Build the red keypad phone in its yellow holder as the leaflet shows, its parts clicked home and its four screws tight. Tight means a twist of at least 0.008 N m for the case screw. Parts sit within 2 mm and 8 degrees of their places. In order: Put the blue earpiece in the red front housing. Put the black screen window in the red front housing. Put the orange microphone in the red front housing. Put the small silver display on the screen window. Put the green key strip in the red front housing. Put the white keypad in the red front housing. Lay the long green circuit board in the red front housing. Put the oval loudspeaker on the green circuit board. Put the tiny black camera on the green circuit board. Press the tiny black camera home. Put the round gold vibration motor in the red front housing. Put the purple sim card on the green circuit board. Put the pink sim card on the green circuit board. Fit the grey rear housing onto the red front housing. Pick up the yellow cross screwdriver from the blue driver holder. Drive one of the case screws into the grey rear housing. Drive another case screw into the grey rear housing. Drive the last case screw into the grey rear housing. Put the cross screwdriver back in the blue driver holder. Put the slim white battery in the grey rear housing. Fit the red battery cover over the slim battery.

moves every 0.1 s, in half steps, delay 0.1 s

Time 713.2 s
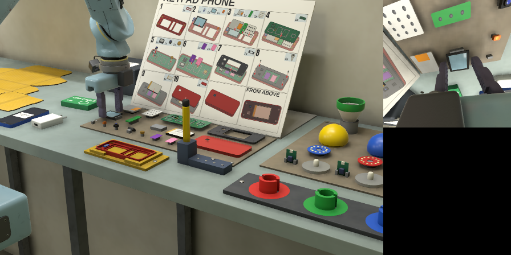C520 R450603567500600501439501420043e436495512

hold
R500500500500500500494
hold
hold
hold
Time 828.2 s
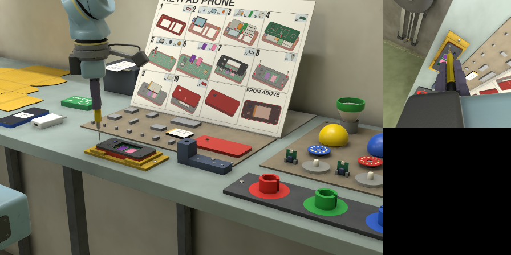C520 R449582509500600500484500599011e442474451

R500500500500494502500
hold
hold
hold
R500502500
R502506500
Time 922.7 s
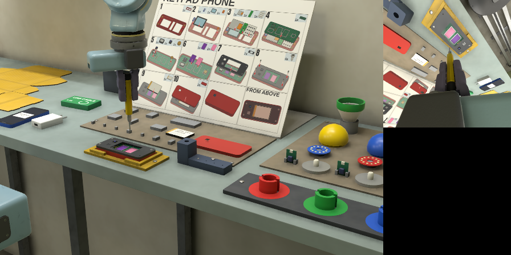C520 R468579510500600500409500459011e404475503

R581494454500414500500
R575496456500408500500
R569498460500402500500e561506464
R561500464502396500500e555506465
R551502471502396500500e549506463
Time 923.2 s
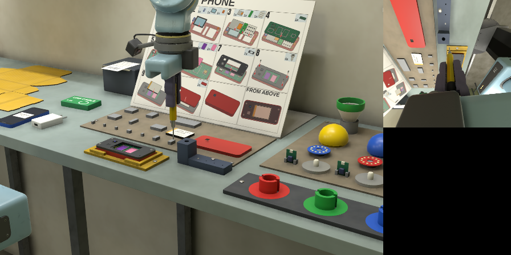C520 R489577498500600500472500404011e424475493

R541504477500392500500
R528504485500394500500
R514506494502402500500
R508510498502410500500
R502518502500434500500
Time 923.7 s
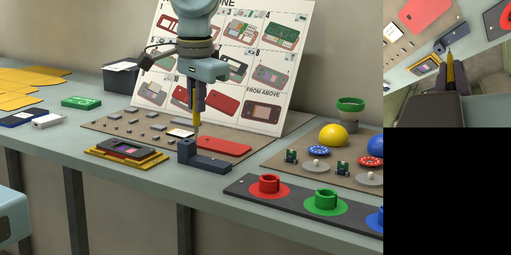C520 R497579493500600500569500427011e436476481

R498524502500462500500
R498520502500482500500
R498514500
R498508500
hold
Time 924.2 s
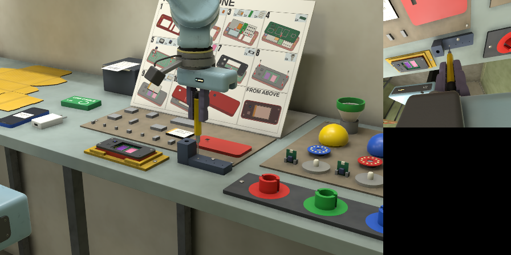C520 R497584494500600499581500441011e438477481

hold
hold
R500504500
R502508500
R502510500
R500508500
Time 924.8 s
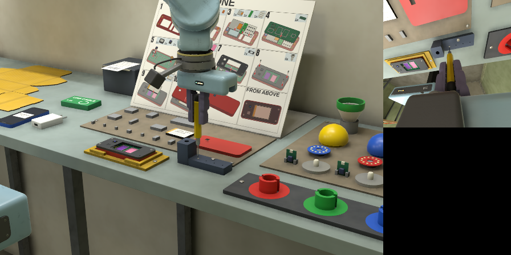C520 R497585494500600499581500441011e439478481

R498506500
hold
R500504500
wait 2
R500488500
R498472500500494500500
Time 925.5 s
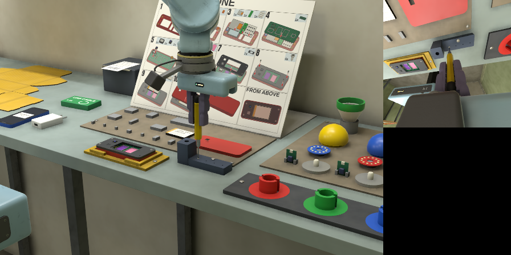C520 R497585494500600499581500441011e439478482

R492462494500468500500
R486466490500438500500
R480476487500412502500
R474484487502400502500
R470490489502394502500
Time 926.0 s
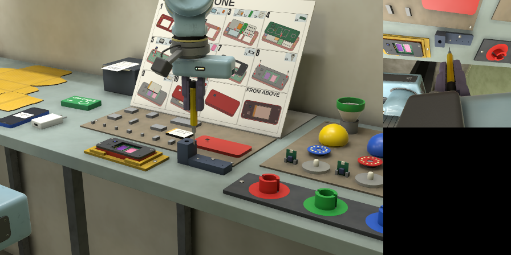C520 R494578492500600499598500479011e435473475

R466494491502394500500
R462496495502390500500
R460498497502394502500
R456502501500392502500
R454504505500394500500
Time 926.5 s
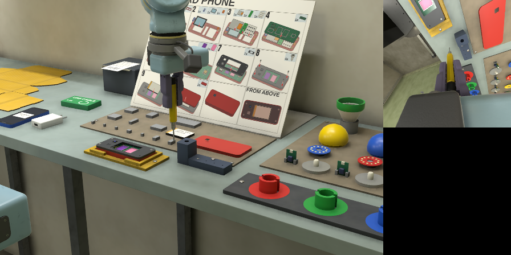C520 R483576490500600500562500578011e430468464

R452506507502400500500
R456508509502412502500
R466512509500432502500
R474514507500452502500
R486516504500474502500
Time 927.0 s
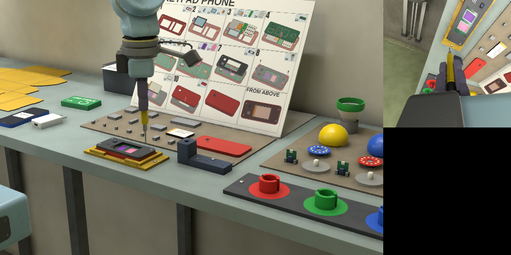C520 R473578492500600500491500600011e427467461

R498512502
R500508500
hold
hold
hold
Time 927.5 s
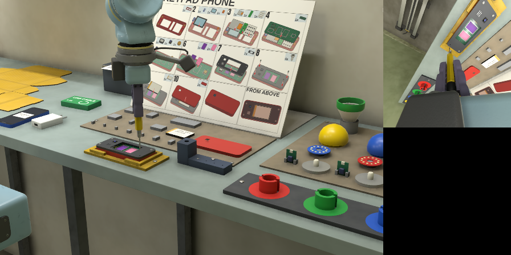C520 R471581493500600500479500598011e429468461

R506492498
R514484494
R532482483e507502478
R553486473e527510463
R575494462e547520451
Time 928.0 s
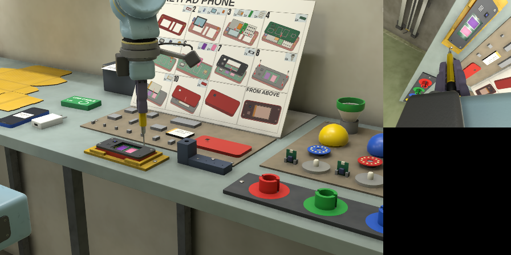C520 R474578491500600500479500598011e429468459

R589500456e561530442
R587508456e565536440
R579514460e563540440
R557522471e551538451
R536526483e539532465
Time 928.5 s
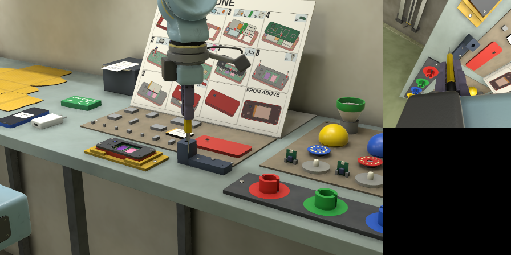C520 R497579479499600500480500598011e447478442

R518520492
R506514498
hold
R498504500
hold
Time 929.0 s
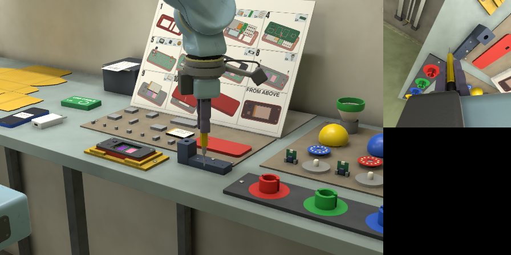C520 R501583477500600500480500598011e450481440

hold
hold
R500490502500506500500
R498482504500516498500
R496482508500540498500
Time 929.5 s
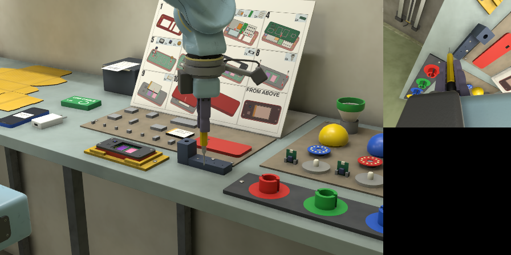C520 R500582477500600500485500599011e449480440

R494486514500564500500
R493488520500584500500
R491490522500598500500
R491492524498606498500
R493494526498610498500
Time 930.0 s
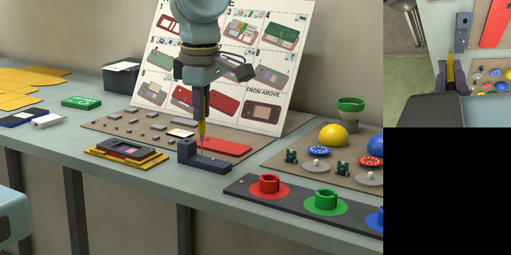C520 R499579482500600500552500585011e446477447

R493496528498608498500
R495500526500608500500
R497502528500610500500
R497502526498606498500
R497504524498600498500
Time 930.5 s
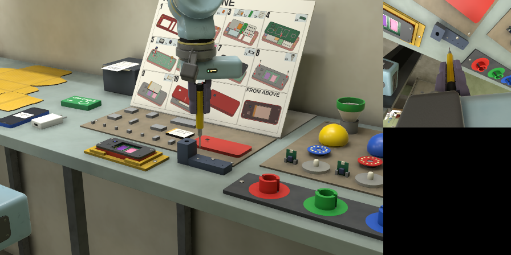C520 R497579489500600500600500499011e442475459

R499508522500588500500
R498516516500566500500
R500522510498538500500
R500520502500516500500
R500514500
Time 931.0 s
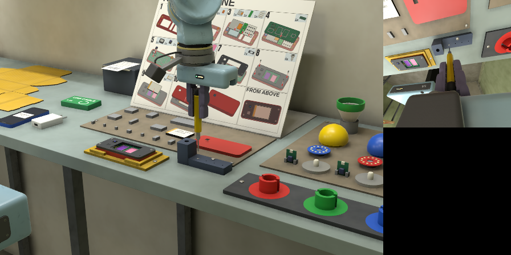C520 R497582494500600500582500442011e442476468

hold
R500502500500500500500
hold
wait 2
R500504500
R498508500
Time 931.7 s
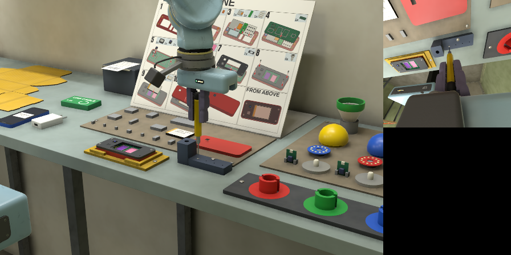C520 R497584494500600500581500442011e443477468

R498510500
R500508500
hold
R500504500
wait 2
R500500500
R500496500
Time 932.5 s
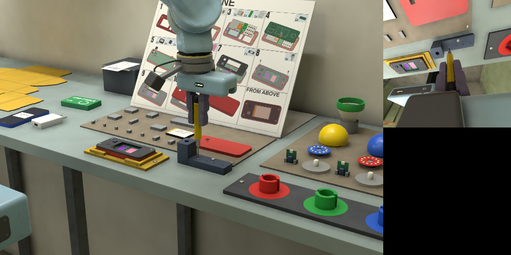C520 R497585494500600500581500442011e444477469

R500492500
R500488500
R500486500
R500486500
R500490500
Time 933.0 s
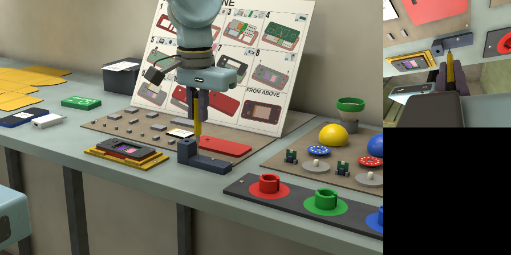C520 R497583494500600500581500442011e443477468

R500494500
hold
hold
hold
R498492498500494500500
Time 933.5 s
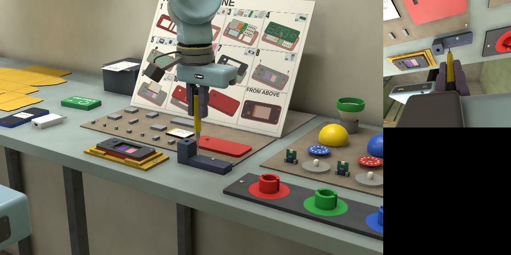C520 R497582494500600500581500442011e442476468

R494484496500482500500
R488480490500460500500
R482482484500438500500
R473486481502418500500
R468490481502404502500
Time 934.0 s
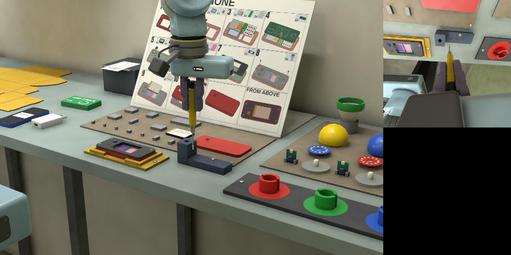C520 R494578491500600500597500475011e439473464

R464492485500396502500
R464494489500394500500
R464498493502396500500
R462500497502396502500e491494468
R460502505500394502500
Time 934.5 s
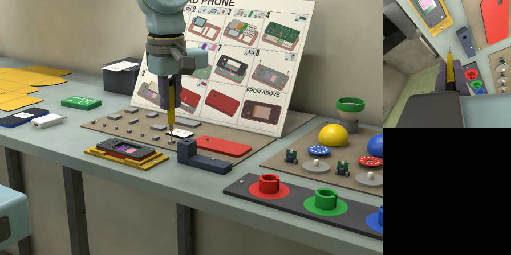C520 R483576488500600500569500573011e434470454

R458504509500394500500
R460506513502404500500
R464508515502412502500
R472512513500434502500
R480516513500452500500
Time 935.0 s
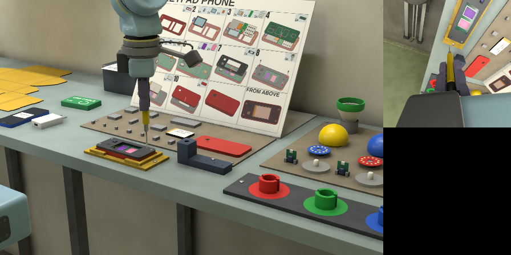C520 R473578491500600500495500600011e432469451

R490514506500476500500
R496512502
hold
R500502500
R500500500500500500500
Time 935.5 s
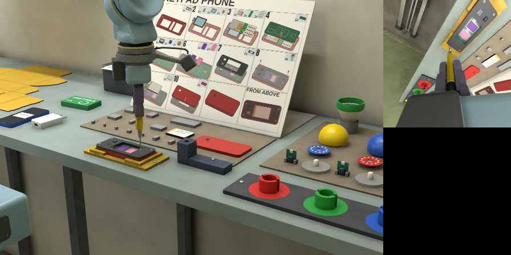C520 R471581492500600500480500598011e435470451

hold
hold
R498504502
R496506504
R496508504
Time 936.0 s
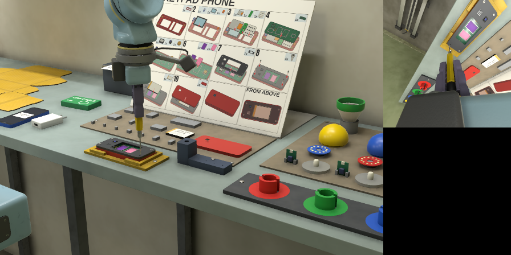C520 R471581493500600500479500598011e435470451

R498508502
hold
hold
hold
R500504500
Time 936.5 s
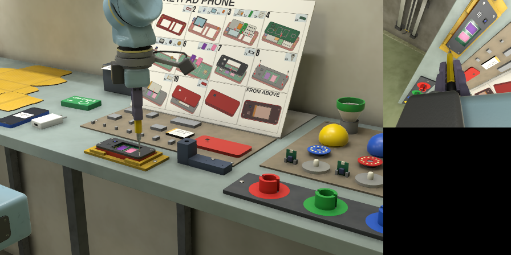C520 R471582493500600500480500598011e436471452

R500508500
R500508500
R500508500
hold
R500506500500508500500
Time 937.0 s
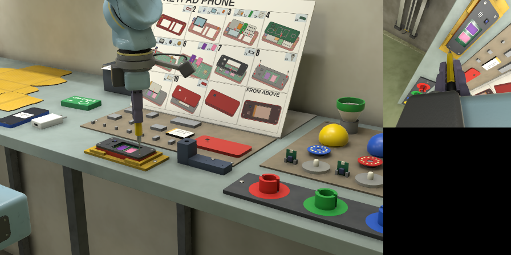C520 R471584493500600500479500598011e437471452

R498506500500550500500
R494506502500594500500
R494506502498614498500
R494506504498618498500
R496506504500618500500
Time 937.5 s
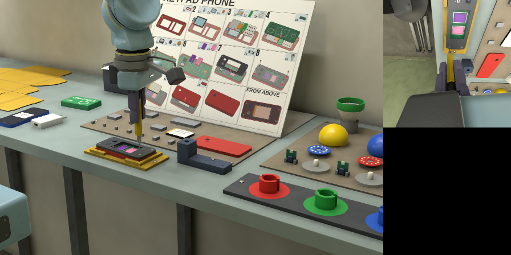C520 R470584493500600500546500589011e434470457

R496506506500618500500
R498506506498618500500
R498506508498618498500
R500506508500620498500
R502506508500620500500
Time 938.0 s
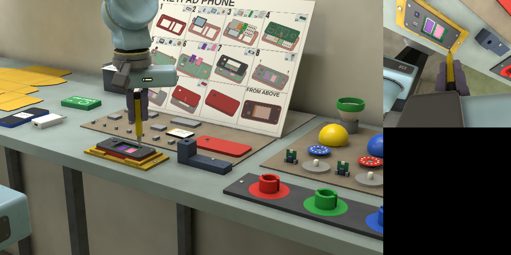C520 R469584495500600500599499489011e428468466

R504506506500620500500
R504506506498618500500
R504506506498620500500
R506506504500620500500
R506506502500620498500
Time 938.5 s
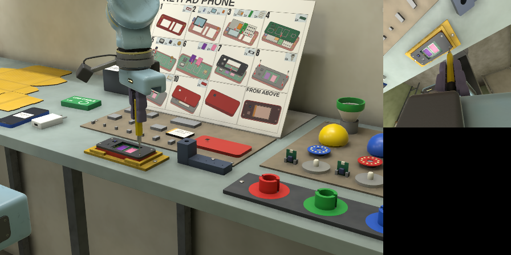C520 R470584496500600500544500410011e426468473

R506506502500618500500
R506506500500618500500
R506506498500622500500
R506506498500620500500
R504506496500620500500
